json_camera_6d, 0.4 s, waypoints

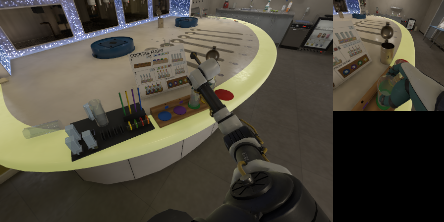R 176 -149 806, -35 43 83, 72 -45 53, 53, tips 16 12 125, 24 80 125, 6 81 126, -10 43 56, -22 42 51. Base. Head -35 41. Camera 595, 0 -74 -67
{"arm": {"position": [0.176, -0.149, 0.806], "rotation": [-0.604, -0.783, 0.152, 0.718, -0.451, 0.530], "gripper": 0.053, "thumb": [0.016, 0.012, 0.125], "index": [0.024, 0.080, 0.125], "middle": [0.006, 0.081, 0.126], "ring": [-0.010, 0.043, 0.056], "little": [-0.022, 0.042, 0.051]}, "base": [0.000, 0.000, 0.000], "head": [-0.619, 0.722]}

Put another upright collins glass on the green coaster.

{"arm": {"position": [0.178, -0.146, 0.808], "rotation": [-0.603, -0.783, 0.152, 0.719, -0.452, 0.528], "gripper": 0.038, "thumb": [0.017, 0.025, 0.124], "index": [0.023, 0.074, 0.125], "middle": [0.006, 0.074, 0.124], "ring": [-0.010, 0.043, 0.055], "little": [-0.022, 0.042, 0.051]}, "base": [0.000, 0.000, 0.000], "head": [-0.617, 0.722]}
